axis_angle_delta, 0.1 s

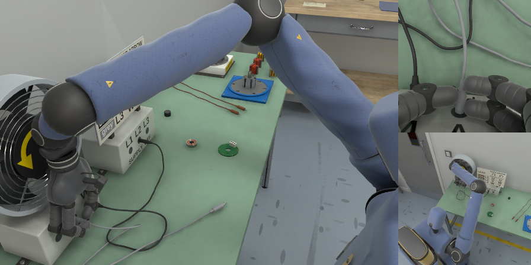R 660 293 898, -1 0 -100, -34 94 1, 5, tips 0 -18 158, 15 8 160, -15 10 160. Base. Camera 120 551 1517, 50 -65 -57, -80 -60 -1

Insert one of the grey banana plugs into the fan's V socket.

position: -0.1 0.0 -0.1; rotation: -0.72 0.49 0.49 0.1; gripper: 2.0; thumb: 0.0 -0.7 0.0; index: 0.0 1.2 0.0; middle: 0.0 1.0 0.0
base: 0.0 0.0 0.0
